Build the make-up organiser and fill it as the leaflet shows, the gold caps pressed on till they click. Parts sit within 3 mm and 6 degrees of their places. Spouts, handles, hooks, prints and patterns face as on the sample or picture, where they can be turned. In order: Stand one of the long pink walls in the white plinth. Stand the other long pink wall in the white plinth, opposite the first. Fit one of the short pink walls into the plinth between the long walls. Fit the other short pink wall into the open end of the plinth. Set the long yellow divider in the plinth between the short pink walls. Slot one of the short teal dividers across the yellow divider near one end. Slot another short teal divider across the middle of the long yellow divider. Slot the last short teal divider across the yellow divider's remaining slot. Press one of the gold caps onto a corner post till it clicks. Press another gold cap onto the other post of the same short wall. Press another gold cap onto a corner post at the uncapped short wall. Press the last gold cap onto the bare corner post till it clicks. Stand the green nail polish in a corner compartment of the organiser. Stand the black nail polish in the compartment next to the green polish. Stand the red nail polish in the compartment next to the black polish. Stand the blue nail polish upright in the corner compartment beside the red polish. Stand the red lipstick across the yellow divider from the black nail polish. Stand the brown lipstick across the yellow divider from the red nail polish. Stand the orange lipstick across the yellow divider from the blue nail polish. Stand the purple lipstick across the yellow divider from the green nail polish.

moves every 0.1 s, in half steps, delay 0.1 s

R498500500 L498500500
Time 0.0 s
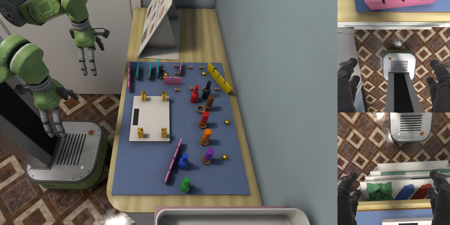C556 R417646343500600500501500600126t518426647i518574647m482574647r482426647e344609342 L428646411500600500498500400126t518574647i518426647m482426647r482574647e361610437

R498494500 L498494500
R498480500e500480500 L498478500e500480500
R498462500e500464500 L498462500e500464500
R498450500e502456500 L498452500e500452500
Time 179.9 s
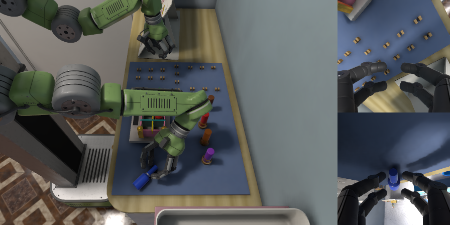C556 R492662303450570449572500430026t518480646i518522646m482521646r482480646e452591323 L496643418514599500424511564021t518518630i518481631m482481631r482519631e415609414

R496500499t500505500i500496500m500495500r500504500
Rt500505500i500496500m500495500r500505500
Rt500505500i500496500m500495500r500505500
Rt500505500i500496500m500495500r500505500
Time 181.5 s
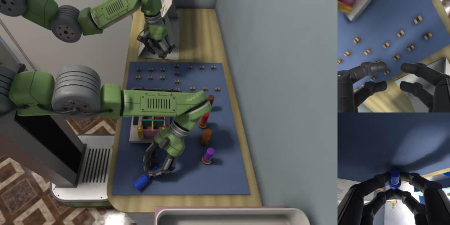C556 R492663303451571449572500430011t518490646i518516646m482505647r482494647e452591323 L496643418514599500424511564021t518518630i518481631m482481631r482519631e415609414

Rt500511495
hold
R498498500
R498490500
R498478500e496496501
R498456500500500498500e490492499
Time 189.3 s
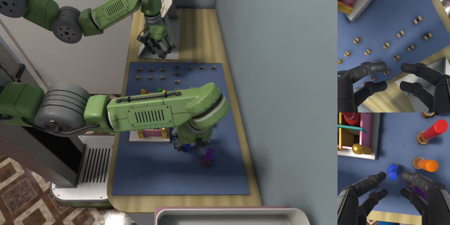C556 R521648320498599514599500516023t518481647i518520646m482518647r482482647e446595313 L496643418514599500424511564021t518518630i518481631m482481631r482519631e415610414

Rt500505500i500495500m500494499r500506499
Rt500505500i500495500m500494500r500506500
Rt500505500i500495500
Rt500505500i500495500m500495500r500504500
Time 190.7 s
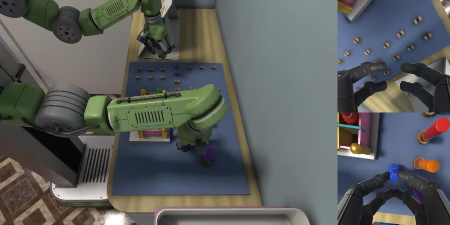C556 R521648320498599514599500516010t518488646i518514646m482505645r482494645e446596313 L495643418514599500424511564021t518518630i518481631m482481631r482519631e415610414

R498476500
R494448501
R489422506
R470412516500502500500
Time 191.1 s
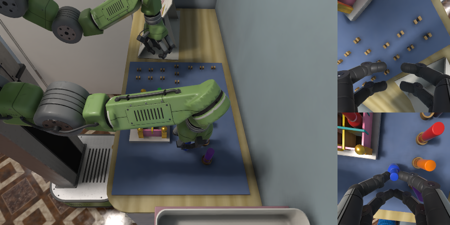C556 R521641320498599514599500516010t518488646i518514647m482505645r482494645e445591313 L496643418514599500424511564021t518518630i518481631m482481631r482519631e415610414

R449418529500504500500
R427442542500506498500
R416466549500506498500
R417486547500506500500
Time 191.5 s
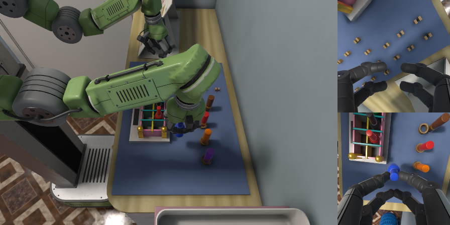C556 R510626327501599514599498513010t518488646i518514647m482505645r482494645e432585316 L496643418514599500424511564021t518518630i518481631m482481631r482519631e415610414

R429500540502506502500
R451518529502504502500
R474528516
R489528506
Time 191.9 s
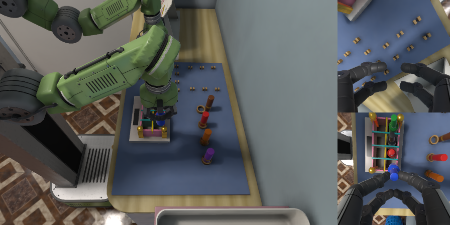C556 R497627334502599514599497509010t518488646i518514647m482505645r482494645e423591317 L495643418514599500424511564021t518518630i518481631m482481631r482519631e415610414

R494522501
R496512501
hold
hold
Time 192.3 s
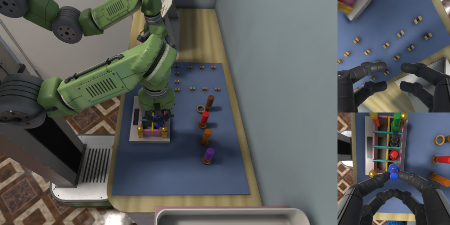C556 R496631335501599514600498510010t518488646i518514647m482505645r482494645e423593317 L496643418514599500424511564021t518518630i518481631m482481631r482519631e415610414

hold
R498502498
R498508498
R498516498
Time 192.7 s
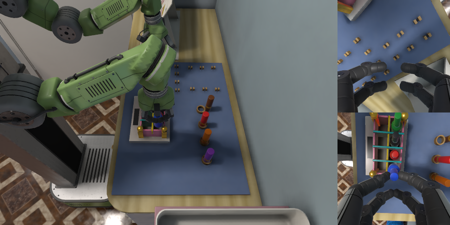C556 R496631335501599514600498510010t518488646i518514647m482505645r482494645e423593317 L495643418514599500424511564021t518518630i518481631m482481631r482519631e415610414

R498524500
R498534500498500500500
R498538500
R498536500
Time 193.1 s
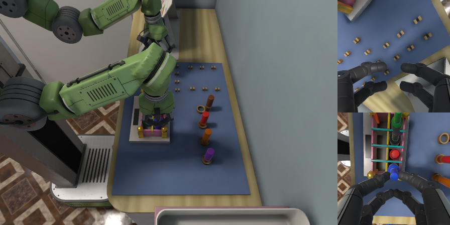C556 R496638335501599514600498510010t518488646i518514647m482505645r482494645e422597317 L495643418514599500424511564021t518518630i518481631m482481631r482519631e415610414

R498532500
R498522498
R498512498
R498504500
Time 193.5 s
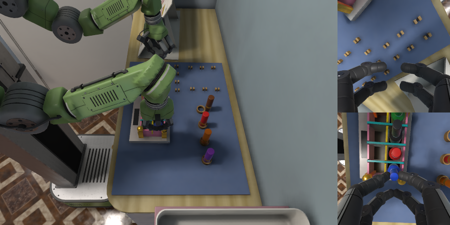C556 R496644334501599513600498510010t518488646i518514647m482505645r482494645e421600317 L496643418514599500424511564021t518518630i518481631m482481631r482519631e415610414

Re500512502
hold
hold
R498502500500502500500t500508497i500486494m500489495r500510495
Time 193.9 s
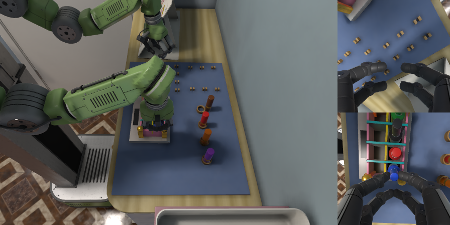C556 R496644335501599514600498510010t518488646i518514647m482505645r482494645e421601317 L495643418514599500424511564021t518518630i518481631m482481631r482519631e415610414

Rt500503499i500495499m500496499r500504499
R498500498500500500500t500499500i500501500m500501500r500499500
R498502498500498500500t500499500m500501500r500499500
R498502500t500498500i500502500m500502500r500498500
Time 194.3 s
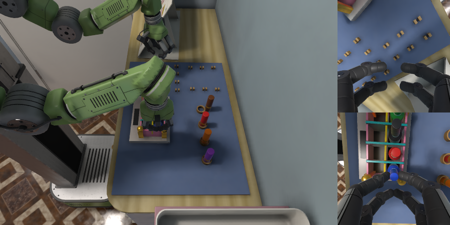C556 R496644334501599514600498509013t518487647i518516647m482507646r482493646e421601317 L495643418514599500424511564021t518518630i518481631m482481631r482519631e415610414

R498498500t500498500i500502500m500502500r500498500
R498486500t500494500i500506500m500507500r500493500
R498474500t500490500i500510500m500515500r500486500
R504462501500502500500t500486500i500514500m500520501r500481501
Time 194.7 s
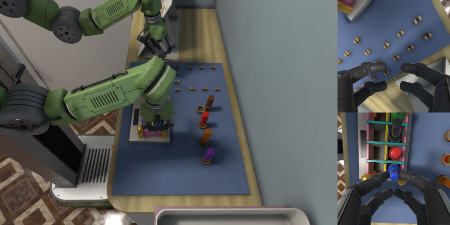C556 R496643334501599514600498509022t518482647i518520647m482511646r482488646e422599317 L496643418514599500424511564021t518518630i518481631m482481631r482519631e415610414

R517458504m500517501r500484501
R544470510500504500500i500505499m500510500e547482508
R569486515500506500500i500501500
R587496519500506502500
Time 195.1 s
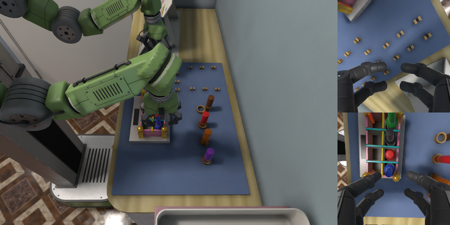C556 R503636336501599514600498507045t518470647i518531646m482529647r482471647e431595318 L495643418514599500424511564021t518518630i518481631m482481631r482519631e415610414

R600500521500506502500
R604502525500508500500
R602506523500508498500
R587520521502506498500
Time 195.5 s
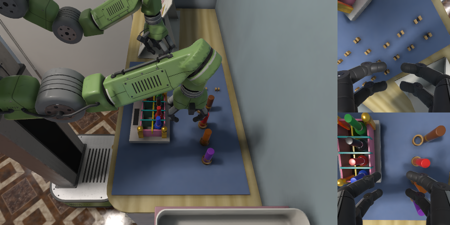C556 R521637340499599513600501503045t518470647i518531647m482530646r482470647e447590321 L496643418514599500424511564021t518518630i518481631m482481631r482519631e415610414

R573534515502506498500
R545534508
R523524503499502496500
R506512501
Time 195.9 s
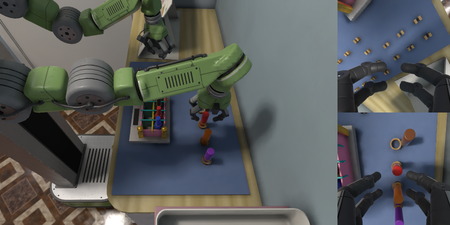C556 R537642344499599514600502499045t518470647i518531647m482530646r482470647e461587323 L496643418514599500424511564021t518518630i518481631m482481631r482519631e415610414

hold
hold
hold
hold
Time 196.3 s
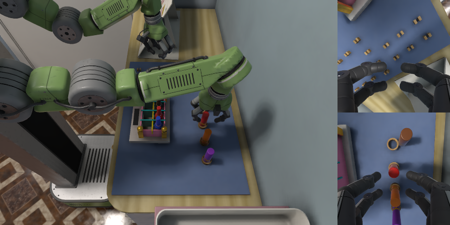C556 R538644344500599514600500499045t518470647i518531647m482530646r482470647e461587323 L495643418514599500424511564021t518518630i518481631m482481631r482519631e415610414

hold
R498500498
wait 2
R498498498
hold
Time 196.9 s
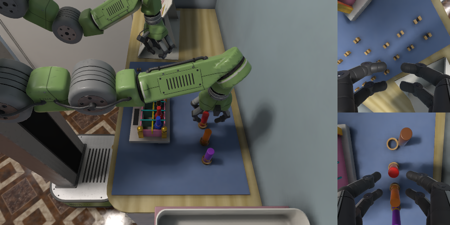C556 R538644344500599514600500499045t518470647i518531647m482530646r482470647e461588323 L495643418514599500424511564021t518518630i518481631m482481631r482519631e415610414

hold
R498512500t500506500i500494500m500495500r500505500e502494500
R498526500
R498532500t500506500i500494500m500495500r500505500
R498526500t500506500i500494500m500495500r500505500
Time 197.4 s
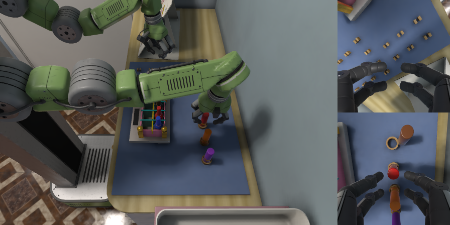C556 R538648344500599514600500499035t518475647i518526647m482526646r482474647e461587323 L495643418514599500424511564021t518518630i518481631m482481631r482519631e415610414

R498516500t500506500i500494500m500495500r500505500
R498508498t500506500i500494500m500495500r500506500
Rt500506500i500494500m500495500r500506500
Rt500506500i500494500m500495500r500506500
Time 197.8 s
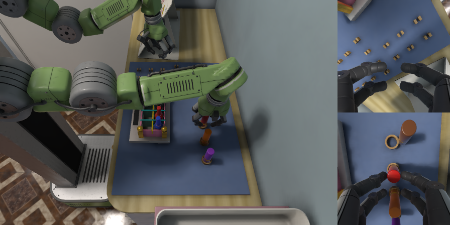C556 R538651344500599514600500499022t518482647i518520647m482521646r482480647e461589323 L496643418514599500424511564021t518518630i518481631m482481631r482519631e415610414

Rt500500499i500499499m500495500r500506499
Rm500495500r500506500
Rm500495500r500505500
Rm500495500r500505500
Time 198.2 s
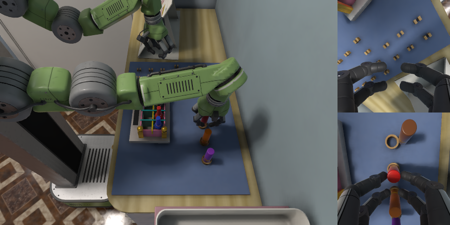C556 R538651344500599514600500499022t518482647i518519647m482514646r482488647e461589323 L495643418514599500424511564021t518518630i518481631m482481631r482519631e415610414

Rm500495500r500505500
R496498501m500495500r500505500
Rm500495500r500505500
Rm500495500r500504500
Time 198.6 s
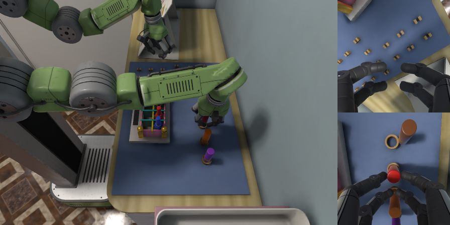C556 R538651344500599514600500499022t518482646i518520647m482509647r482493647e461589323 L496643418514599500424511564021t518518630i518481631m482481631r482519631e415610414

Rt500502500i500497499m500498499r500503499
Rt500506498i500491497m500492496r500508496
Rt500510496i500485494m500487492r500514492
Rt500511495i500483494m500485492r500516491
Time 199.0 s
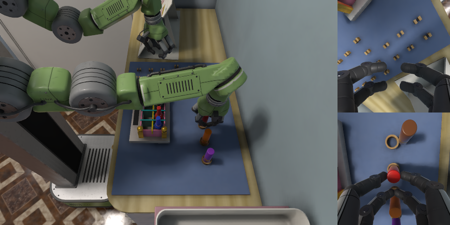C556 R538651344500599514600500499020t518483646i518518646m482507646r482495646e461589323 L496643418514599500424511564021t518518630i518481631m482481631r482519631e415610414

Rt500511496m500485493
hold
hold
hold
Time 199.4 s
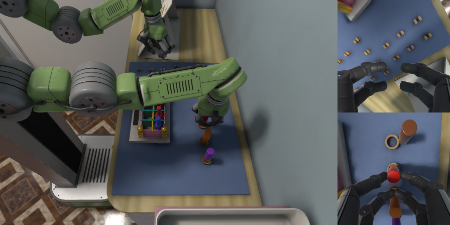C556 R538651344500599514600500499018t518483646i518517646m482506646r482496646e461589323 L495643418514599500424511564021t518518630i518481631m482481631r482519631e415610414

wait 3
R498484498
R496468501500502500500
R486438502500506500500
R471414506500514500500
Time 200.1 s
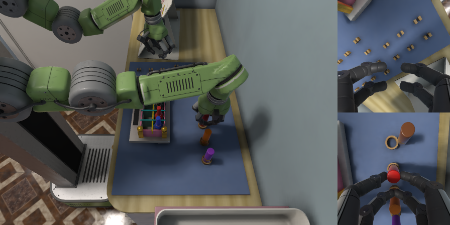C556 R538647344500599514600500498018t518483646i518517646m482506646r482496646e460587323 L496643418514599500424511564021t518518630i518481631m482481631r482519631e415610414

R443398514498528500500
R414398519498542502500
R394414524498552502500
R387436527498558502500e410492504
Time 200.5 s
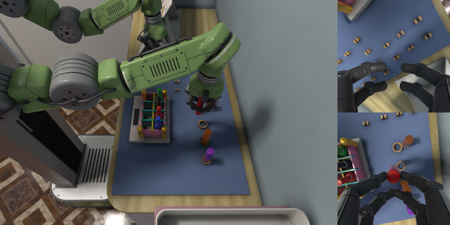C556 R525627347504599513597499474018t518483646i518517646m482506646r482496646e445581324 L496643418514599500424511564021t518518630i518481631m482481631r482519631e415610414

R385464529499562504500
R385486527501562504500
R385500527500560502500
R388506525500558502500
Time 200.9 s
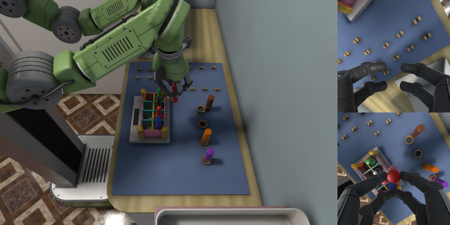C556 R504620352509599510580499440018t518483646i518517646m482506646r482496646e430585324 L495643418514599500424511564021t518518630i518481631m482481631r482519631e415610414

R404516523502550502500
R422532518502540502500
R451552511500526502500
R476562505500512502500
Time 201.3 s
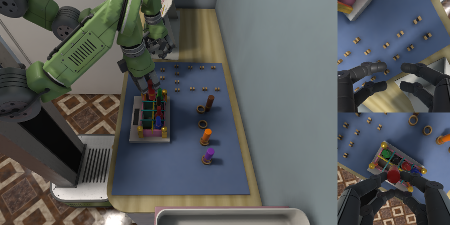C556 R483625357513599507551499414018t518483646i518517646m482506646r482496646e412595320 L495643418514599500424511564021t518518630i518481631m482481631r482519631e415610414

R492550501
R496530501
R498512498
hold
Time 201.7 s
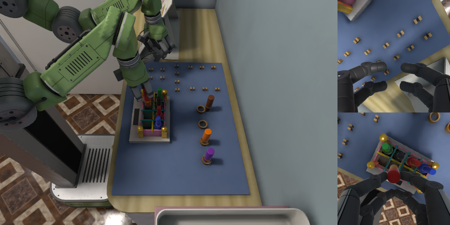C556 R482634357512599506549500413018t518483646i518517646m482506646r482496646e411599319 L496643418514599500424511564021t518518630i518481631m482481631r482519631e415610414

hold
hold
R496504501
R496510503
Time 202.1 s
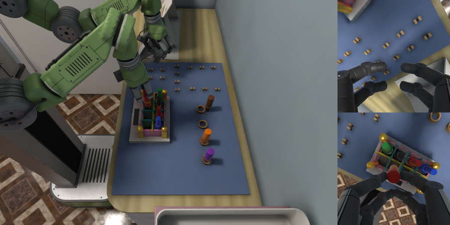C556 R482634357512599506549500413018t518483646i518517646m482506646r482496646e411600319 L495643418514599500424511564021t518518630i518481631m482481631r482519631e415610414

R496518501
R498524500
R498534500
R498538500
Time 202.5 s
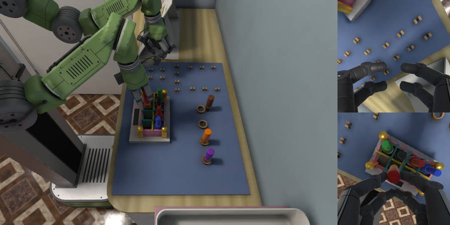C556 R481639358512599506549500413018t518483646i518517646m482506646r482496646e410602319 L496643418514599500424511564021t518518630i518481631m482481631r482519631e415610414

R498538498
R498532498
R498524498
R498514498
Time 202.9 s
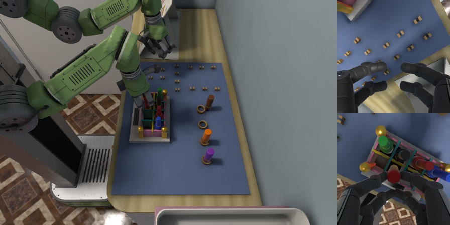C556 R481646358512599506549500413018t518483646i518517646m482506646r482496646e409605318 L495643418514599500424511564021t518518630i518481631m482481631r482519631e415610414

hold
hold
hold
R498502500500502500500t500508497i500488496m500489495r500511495
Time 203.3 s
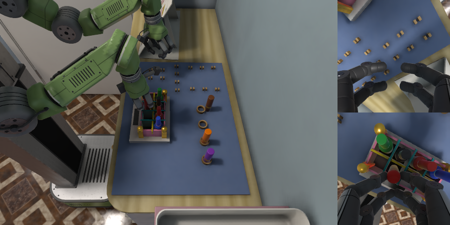C556 R481647358512599507549500413018t518483646i518517646m482506646r482496646e408605318 L495643418514599500424511564021t518518630i518481631m482481631r482519631e415610414

Rt500503499i500496499m500496498r500504498
Rt500499500i500501500m500501500r500499500
R498502498498498500500t500499500i500501500m500501500r500499500
Rt500498500i500502500m500502500r500499500
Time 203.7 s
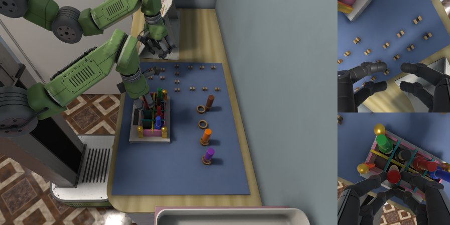C556 R482647358512599507548500412020t518482646i518519646m482507646r482494646e408606318 L495643418514599500424511564021t518518630i518481631m482481631r482519631e415610414

Rt500498500i500502500m500502500r500498500
R498486500t500494500i500505500m500507500r500493500
R500470500t500489500i500511500m500517500r500481500
R508448501t500488500i500512500m500519500r500479500e522488511
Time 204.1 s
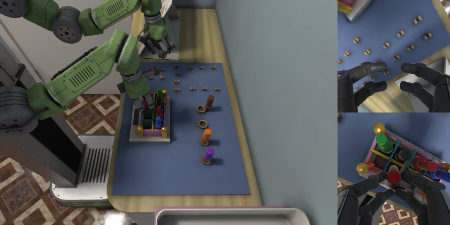C556 R482646358512599506549499413029t518477646i518523646m482512646r482490646e409604318 L496643418514599500424511564021t518518630i518481631m482481631r482519631e415610414

R522436501t500493500i500508500r500483500e537482517
R553448505t500499500i500502500m500508500e556478525
R580474510i500499500e575480531
R599490513e585482533
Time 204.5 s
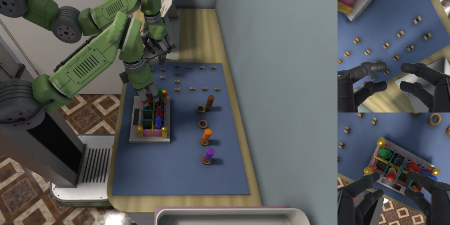C556 R490636358512599506549499413047t518469646i518532646m482529646r482470646e420601323 L495643418514599500424511564021t518518630i518481631m482481631r482519631e415610414

R609496514
R613498513
R613498513502500498500
R611502514
